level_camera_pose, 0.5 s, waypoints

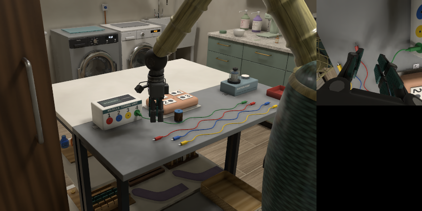R -7 529 1118, 0 100 1, -14 -1 99, 40. Base. Camera 1478, 0 40 92, 100 0 0
R498632530500600501486499599040 B500500500

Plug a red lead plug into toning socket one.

R504637522501600501445500584040
